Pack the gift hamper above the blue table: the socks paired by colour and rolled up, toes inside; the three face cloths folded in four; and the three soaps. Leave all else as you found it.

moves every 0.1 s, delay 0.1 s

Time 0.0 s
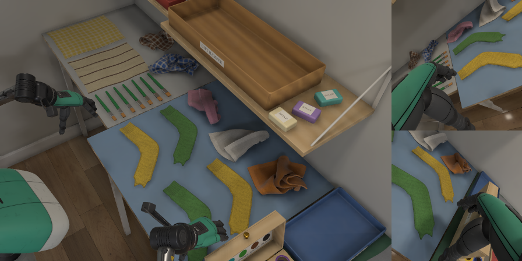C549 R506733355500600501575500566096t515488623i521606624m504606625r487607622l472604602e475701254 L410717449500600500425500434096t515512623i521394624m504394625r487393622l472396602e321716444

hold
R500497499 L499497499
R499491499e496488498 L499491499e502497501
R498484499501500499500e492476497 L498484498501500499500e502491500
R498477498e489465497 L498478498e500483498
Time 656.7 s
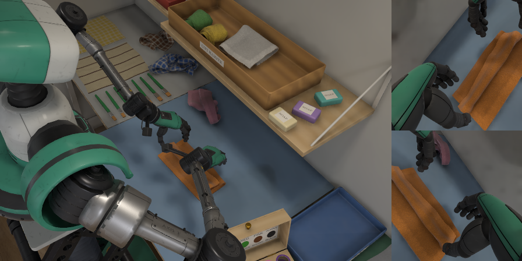C549 R513753427501600501545499589066t515506625i521587626m503588625r487588622l473590609e514681323 L486753459501600501402501479067t515494624i521412625m504412625r488411621l473410609e405661501

R501511504494496504500t500488500i500512500m501512500r501511500l500509496 L504511500498505507500t500511500i500489500m500488500r500489500l500491496
R500512501 L502511499
R499512499r500503500 L500512499
R499512499 L501512500
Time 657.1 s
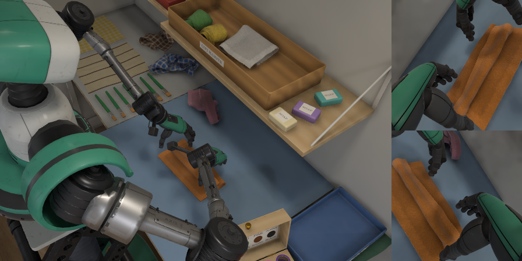C549 R513757428497600495542506591090t515494625i521599626m504599626r488599622l473596606e514681327 L487757459494600499402494483089t515505624i521401625m504401625r487401622l473404607e409660500

R499513500 L500513500e506506497
R500513500 L501512500
R501510500 L501510500
R500506500 L500507500
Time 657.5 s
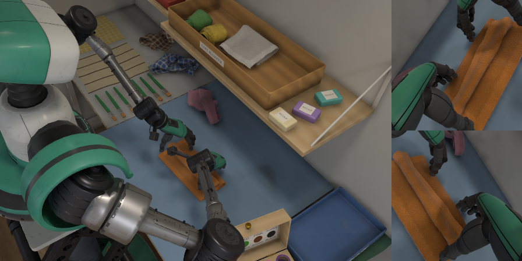C549 R513763428497600495542505591090t515494625i521600626m504599625r487600622l473596606e513684328 L487763459495600499402494483090t515505624i521401625m504401625r487401621l473404606e411663499

R500504500 L499504499
hold
hold
hold
R498499499500499500500 L499500499500501500500
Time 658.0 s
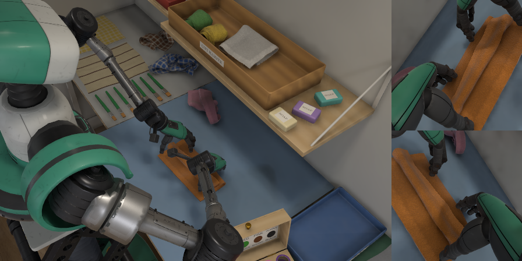C549 R513764428497600495542505591090t515494625i521600626m504599625r487600622l473596606e513684328 L487764459495600499402494483090t515505624i521401625m504400625r487401621l473404606e411664499

R496500497 L497500498
R494501495 L494501496
R492502494 L492502495
R490501493 L491501493
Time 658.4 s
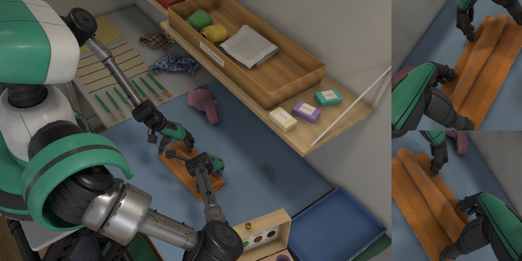C549 R511764426498600495541505591091t515494625i521600626m504600625r487600622l473596606e512685327 L485764458495600499401495484090t515505624i521401625m504400625r487401621l473404606e410665499

R489501492e499499494 L491501493
R489501491e499498494 L490501492
R488500490 L488500491
R486501489 L487500490m500501500
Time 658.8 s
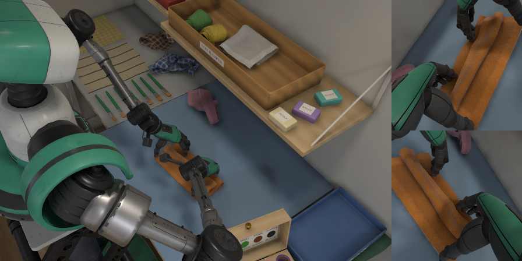C549 R507765423498600495541505591091t515494625i521600626m504600625r487600622l473596606e512684325 L482765455495600499401495484090t515505624i521401625m504400625r487401621l473404606e409666499

R486501490 L486501490
R486500490 L487500490
R487500489 L487500490m501501500
R486500489 L487500489e497502501
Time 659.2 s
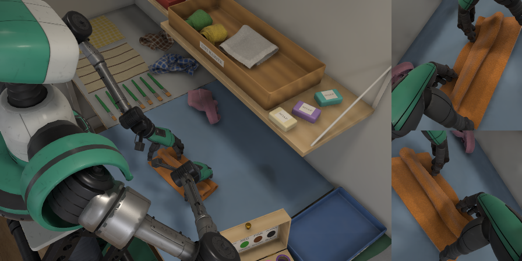C549 R501765418498600495541505591091t515494625i521600626m504600625r487600622l473597606e510685320 L475765450495600499401495484090t515505624i521401625m504401625r487401621l473404606e405668499

R486500489 L487500490e498501501
R486500489 L487500490
R487500489 L487500491
R489499491l499503499 L489499492
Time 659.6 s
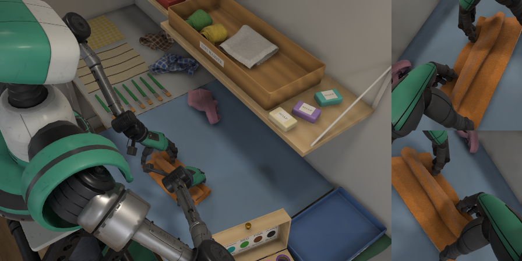C549 R495765414498600495541505591091t515494625i521600626m504600625r487600622l473597606e508686316 L470765446495600499401495484090t515505624i521401625m505401625r487401621l473404606e404669500

R491498493 L491498494
R493493493 L492494496m499500500
R495487493 L493488497
R497481494 L494480499
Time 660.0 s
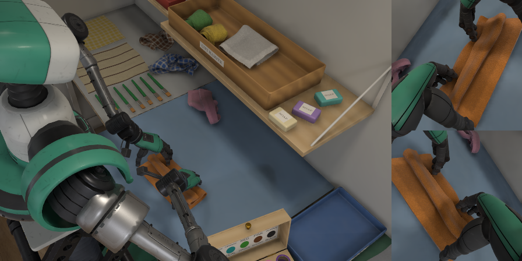C549 R492762410498600495541505591091t515494625i521600626m504600625r487600622l472599605e508684313 L467762444495600499401495484090t515505624i521401625m504401625r487401621l473404606e401669500

R497477495e504488494 L494476499e492486505
R498479496 L496479501e494487504
R500484498 L498484500e495491503
R501491499 L499491500e497495502
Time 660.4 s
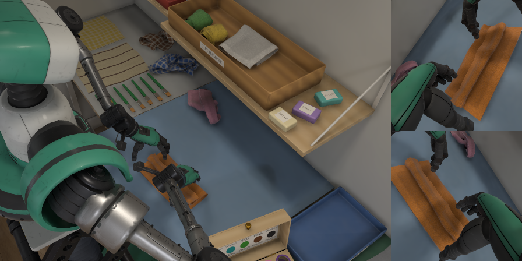C549 R491754409498600495541505591091t515494625i521600626m504600625r487600622l472600605e509680310 L465754444495600499401495484090t515505624i521401625m504401625r487401621l473404606e398664502

Le499497501
hold
hold
L500500500
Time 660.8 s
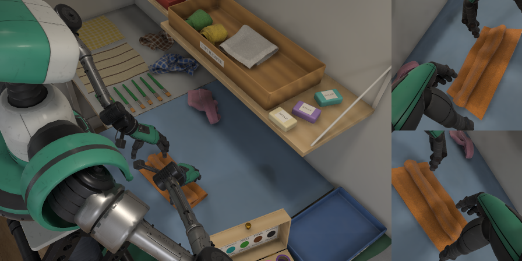C549 R491753409498600495541505591091t515494625i521600626m504600625r487600622l472600605e509680310 L465753444495600499401494484090t515505624i521401625m504401625r487401621l473404606e398664502

hold
R499500503500501500500t500503500i500497500m500497500r500497500l500498501 L500499502t500499500i500502500m500501500r500501500l499498499
R499500509499504500500 L499498506500499499500
R499501516499507501500t500507499i500492499m500495500r500495500l500497501 L498497511500498499500t500497500i500502500r500504500l499500500
R498501523498511501500t500502499i500497499m500495500r500495500l500497501 L498497517500497498500t500494501i500503501m500502500r500504500
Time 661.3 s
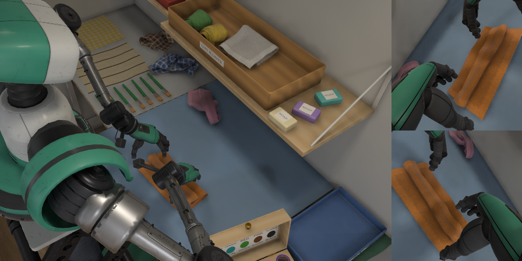C549 R491753411497600495544506589084t515497625i521596626m504597625r487597622l472598606e510682314 L464752446495600499402495483087t515504624i521403625m504402625r487401621l473405607e395663503

R497501527498513501500t500506500i500494500m500491500r500491500l500493503 L498496519500496498500t500498500i500503500r500502500l500502501
R497501527498513501500t500505500i500495500m500495500r500495500l500491503 L498496519500496498500t500496500i500504500m500505500r500504500e479498502
R498502523498513501500t500510500i500489500m499492500r500492500l500489502 L499495518500496498500t500497500i500503500m500505500r500505500l500503501e479501500
R499502519498513501500t500511500i500490500m499490500r500490500l500494501 L499496517501496499500t500496500i500504500m500505500r500505500
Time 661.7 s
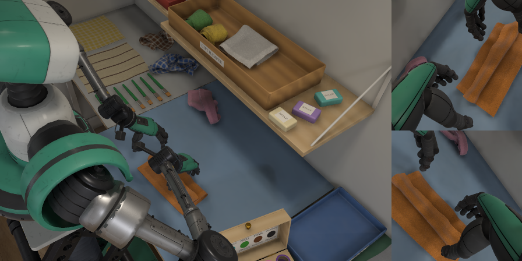C549 R490754421494600493558509581071t515503625i521589626m505589625r487589622l472591609e509688325 L464751452498600499402498479080t515500625i521407626m504404625r488405621l473407608e389662503

R500502515498513501500t500511500i500488500m500488500r500488500l500492500 L499496517501496499500t500496500i500504500m500505500r500505500l500504501
R501503511498512501500t500510500i500495500m500493500r500495500l500496500 L499496516500496498500t500496500i500504500m500505500r500505500
R502503506499508501500t500508500i500495500m500495500r500495500l500497500 L500496515500497499500t500496500i500504500m500505500r500505500l500503500
R502503503t500503500i500496500m500495500r500495500l500497500 L500497513t500496500i500504500m500505500
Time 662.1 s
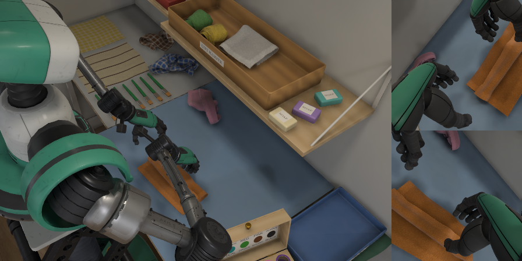C549 R490755428490599491573513567044t515518625i521576625m504577626r487578622l473580609e507694335 L463749460500600499404500473068t515495625i521412626m504412625r488413621l473412609e381660503

R503503502500501500500t500503500i500495500m500495500r500495500 L500497513500499500500t500496500i500504500m500505500r500503500l499502500
R502503502i500498500m500499500r500496500l500494500 L500497512500499500500t500496500i500503500m500503500
R502503502t500508498i500496499m500498499r500496500l500494500 L500497512t500496500r500502500l500502500
R501504501t500503500i500498500m500497500l500498500 L500497512500499500500t500499500i500501500m500502500
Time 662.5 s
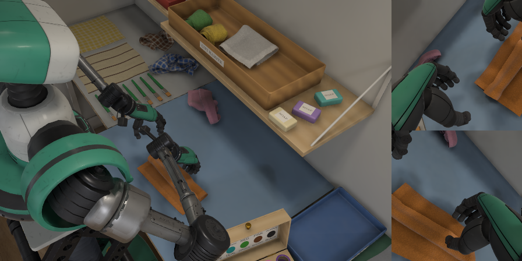C549 R491756429490599491574514566036t515522625i521572625m504573625r487572622l473575610e507694336 L463748466500600500404500471058t515490625i521416626m504417625r488417621l472414609e378659503

R501504501t500503500i500498500m500498500r500497500l500497500e502498502 L501497511500498500500t500499500m500501500r500502500l500502500
R501504501t500499500m500499500l500498500 L501497511t500494500i500504500m500502500r500502500
R502504501r500497500l500496500 L501497510500499500500t500499500i500502500m500502500r500502500l500502500
R501505501t500505499i500497499m500498499 L500497510500499500500t500498500r500502500
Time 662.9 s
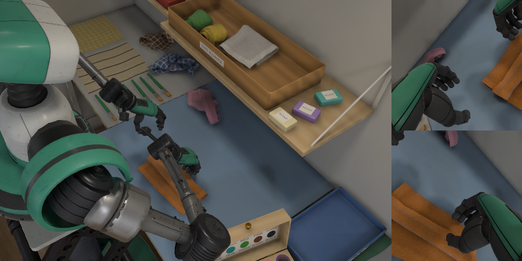C549 R491758429490599491574514566030t515525624i521569625m504570625r487568622l473571610e507694337 L463747471500600500405500469052t515486625i521419626m504419625r488419621l472417609e376657503

R501505501t500501500i500498500m500498500r500498500 L500497510t500493499i500504499m500503499r500503500l500502500
R500505500t500503501i500496501m500496501r500498500l500498500 L500497510500499500500t500499500i500501500m500501500
R500506500i500497501m500496501 L501497510500498500500t500495500i500503500m500502500r500503500l500503500
R500507500t500502500i500499500m500499500 L500497509t500501500l500502500
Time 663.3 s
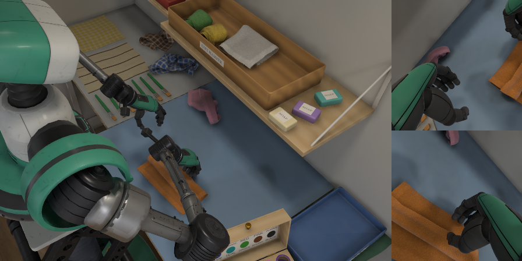C549 R491761429490599491574514566024t515527624i521566626m504567626r487566622l473568610e506695337 L463746475500600500405500468047t515483624i521421625m504421625r488422621l472419609e373656503

R500508500t500510498i500495499m500497499 L500497509500498500500t500498500i500501500m500501500r500502500l500503500
R500509500t500501500i500499500m500499500 L500497509500498500500t500493499i500504500m500502500
R500509500 L500498508500498500500t500501500i501500500m500500501r500502500
R500507500i500502500 L500499506t500496500i500503500m500502500
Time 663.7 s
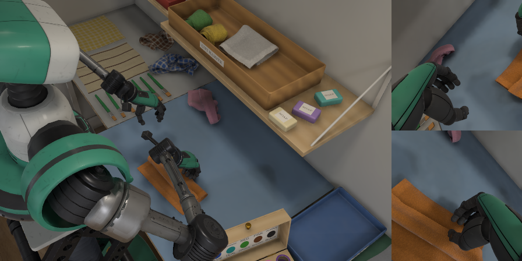C549 R491764429490599491574514566017t515532624i521563625m504565625r487565622l473568610e505696337 L463745479500600499406500465040t515478624i521424625m504423625r488424621l472422609e372656503

R500504500 L500499504500499500500t499503500i500501500m500502500
hold
Lt500502500
Lm500501500
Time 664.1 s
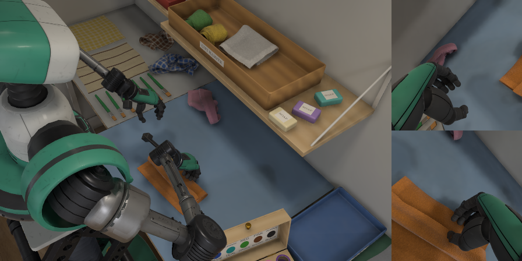C549 R491766429490599491574514566020t515530624i521564625m504565625r487565622l473568610e505696337 L463744480500600499407500464041t515481624i521425625m504425625r488425621l472422609e371656502

hold
R501500500t500498500i500501500m500501500r500501500
R501501500
R501501499t500496500i500504500m500503500r500503500l500503500
R499501498t500496500m500504500
R498500498501500500500t500494500i500507500m500506500r500505500l500505500
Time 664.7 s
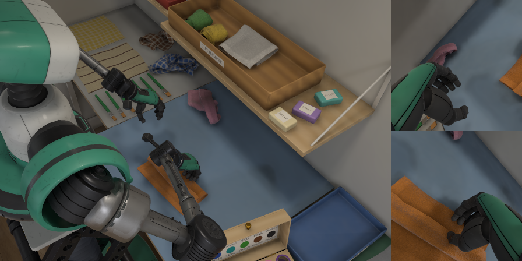C549 R492766429490599491574514566024t515527624i521566625m504566625r487567622l473569610e505697337 L463744480500600499407500464040t515481624i521425625m504425625r488425621l472422609e371656502

R497500498t500494500m500506500
R498500498t500493500i500507500m500507500r500505500l500504500
R498500497i500506500m500506500l500503500
R498500497t500496500i500508500m500508500r500505500l500505500
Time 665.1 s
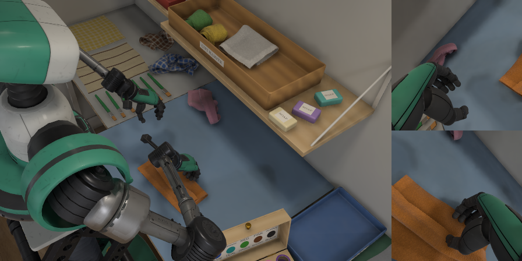C549 R491766429490599492574513566036t515521624i521572625m504572625r487572622l473573610e505697336 L463744480500600499407500464040t515481624i521425625m504425625r488425621l472422609e371656502

R497500498500500499500r500503500
R497500498t500496500i500507500m500507500r500505500l500505500
R497500498m500506500r500503500
R498500498501500500500t500494500i500507500m500507500r500505500l500505500
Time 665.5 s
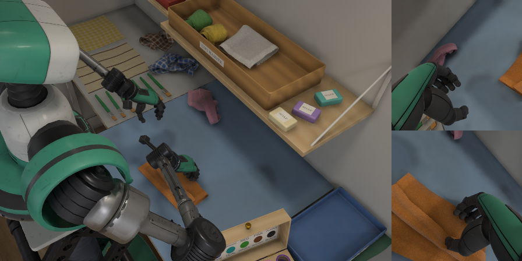C549 R490766427491599492574512566049t515517624i521580625m504580625r487578622l473580610e505697335 L463744480500600499407500464040t515481624i521425625m504425625r488425621l472422609e371656502

R498499498t500496500
R498499498t500495500i500506500m501506500r500505500l500504500
R498500498
R498500498500500499500t500495500i500505500m500505500r500505500l500503500
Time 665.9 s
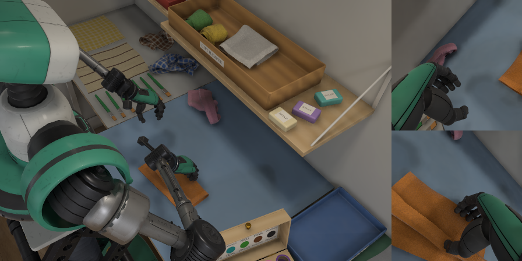C549 R489766427491599493574512566059t515512624i521586625m504586625r487582622l473585610e504697334 L463744480500600499407500464040t515481624i521425625m504425625r488425621l472422609e371656502

R497500498m500503501r500503500l500503500
R497500498t500495500i500505500m500505501r500504500l500504499
R498500498501500500500r500503500l500503499
R498500498t500495500i500505500m500505500r500505500l500504498
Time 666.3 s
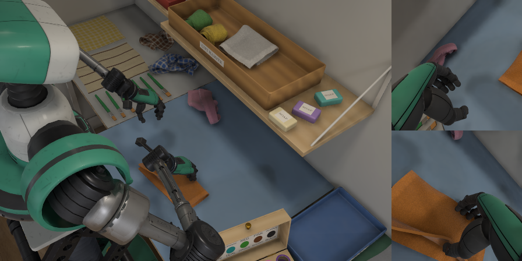C549 R488766426492599493574511566071t515506624i521592625m504592625r487588622l473589609e504697334 L463744480500600499407500464040t515481624i521425625m504425625r488425621l472422609e371656502

R498500498
R498500498t500495500i500505500m500505500r500505500l499506498
R498500498500500499500
R497500498t500495500i500505500m500505500r500505500l499507497
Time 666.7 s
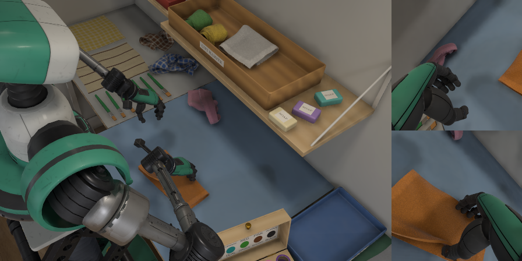C549 R487766425492599494574510566080t515502624i521596625m504596625r487592622l473591609e504697333 L463744480500600499407500464040t515481624i521425625m504425625r488425621l472422609e371656502

R497500497
R498500497t500496500i499504499m499505499r500505500l500504498
R498500498501500500500t500497500
R498500498t500496500i500504499m499504500r500504500l499506497
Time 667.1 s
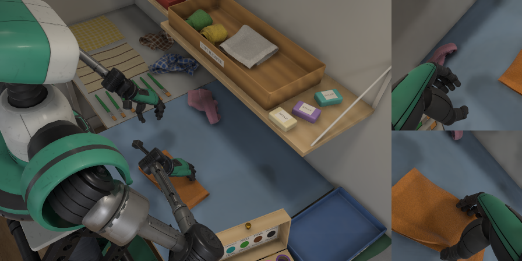C549 R486766424493600494574509566092t515496624i521602625m504602625r487599622l473596606e503698332 L463744480500600499407500464040t515481624i521425625m504425625r488425621l472422609e371656502

R497500498i500501500m500503500
R497500498t500496499i500501500m500504500r500505500l499506497
R497500498500500499500
R498500498
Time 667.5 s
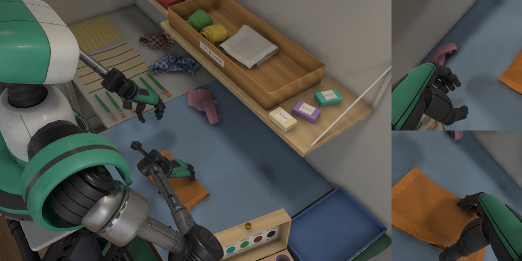C549 R485766423494600495574508566096t515491624i521605624m503607625r487604622l472601604e503698331 L463744480500600499407500464040t515481624i521425625m504425625r488425621l472422609e371656502

R498500499e502498501
R499500499m501499501
Rm501497501
hold
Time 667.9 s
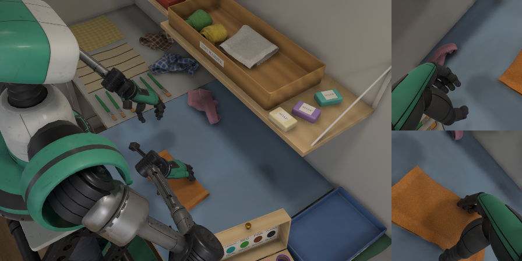C549 R484766423494600495574508566096t515490623i521605624m504607625r487605622l472603603e503698332 L463744480500600499407500464040t515481624i521425625m504425625r488425621l472422609e371656502

Rm500497500
hold
R500497500t501499500
R500494500501499500500
R500490500501497499500t500498500i500501500m500501500r500501500l500501499
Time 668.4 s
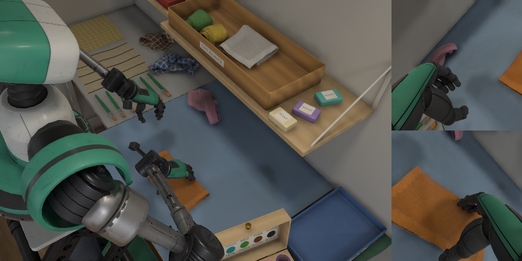C549 R484765423494600495574507567096t515489623i521605624m504604625r487605622l472603603e504697331 L463744480500600499407500464040t515481624i521425625m504425625r488425621l472422609e371656502

R500486499501496499500t500499500
R499487499501493499500
R499491500501489499500m500501500
R500495501501486499500
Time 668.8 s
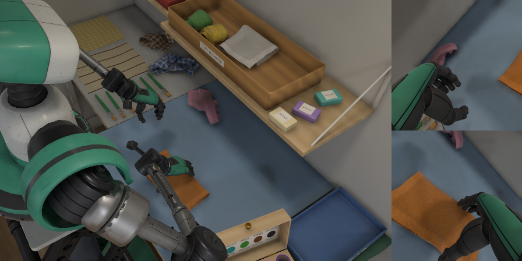C549 R484760423496600496568505573096t515488623i521606624m504606625r487606622l473601604e505695330 L463744480500600499407500464040t515481624i521425625m504425625r488425621l472422609e371656502

R500496501501484500500
R499497501501482500500
R500497502501482500500e509487495
R500498502502483499500
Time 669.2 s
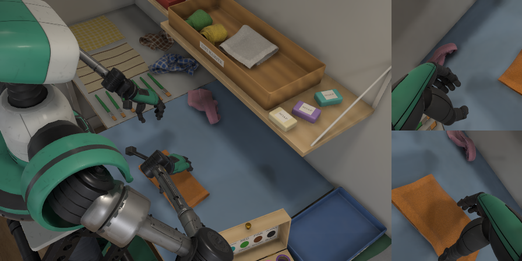C549 R484758423498600497546503589096t515488623i521606624m504606625r487606622l473601604e509690326 L463744480500600499407500464040t515481624i521425625m504425625r488425621l472422609e371656502

R500498502502483499500
R500498502501483500500
R500499502501483500500
R500499502501483500500
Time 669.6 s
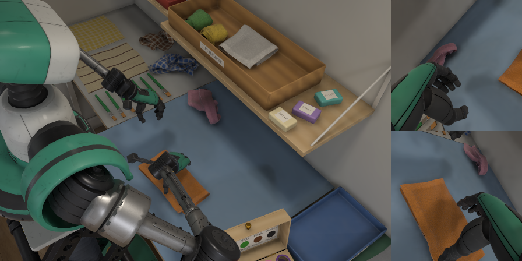C549 R484758424499600499523501597096t515488623i521606624m504606625r487606622l473601604e511685325 L463744480500600499407500464040t515481624i521425625m504425625r488425621l472422609e371656502

R500499501501483500500
R500500501501482500500e509484504
R500501501500482500500
R500500501500483500500
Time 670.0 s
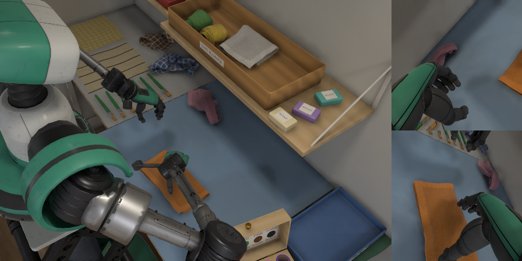C549 R484758425500600500496500600096t515488623i521606624m504606625r487606622l473601604e515679327 L463744480500600499407500464040t515481624i521425625m504425625r488425621l472422609e371656502

R500501500500483500500
R500501500500483500500
R500502500499483500500
R500502501499482501500
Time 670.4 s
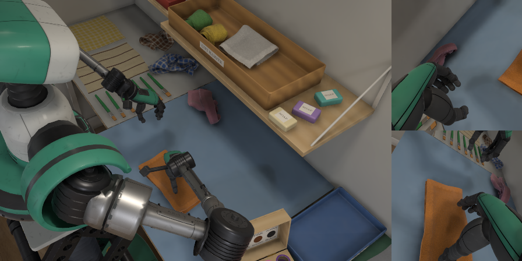C549 R484758425500600500472500596096t515488623i521606624m504606625r487606622l473601604e518673331 L463744480500600499407500464040t515481624i521425625m504425625r488425621l472422609e371656502

R500503501500482501500
R500503500500483500500e507480521
R500503499500483500500
R501504500500485500500
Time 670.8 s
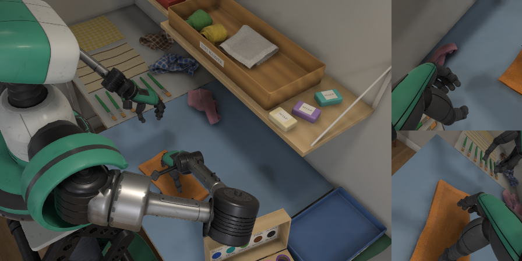C549 R484760425500600500451500587096t515488623i521606624m504606625r487606622l473601604e521667337 L463744480500600499407500464040t515481624i521425625m504425625r488425621l472422609e371656502

R500506500500490501500
R499508500500494501500
R499510500500496500500
R499510500500497500500
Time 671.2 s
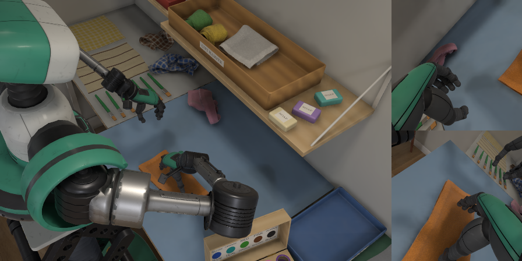C549 R484763426500600500439500579096t515488623i521606624m504606625r487606622l473601604e521667342 L463744480500600499407500464040t515481624i521425625m504425625r488425621l472422609e371656502

R500509499500497500500
R500506499
hold
hold
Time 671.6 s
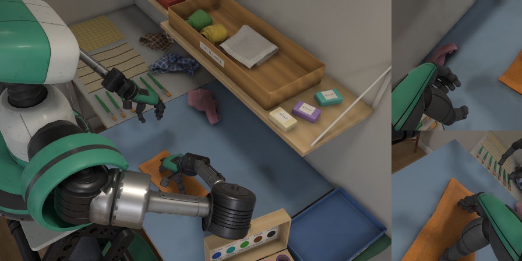C549 R484766425500600500437500578096t515488623i521606624m504606625r487606622l473601604e520669342 L463744480500600499407500464040t515481624i521425625m504425625r488425621l472422609e371656502

hold
R500500500
R500501500
R500502500
R500503500
R500503500
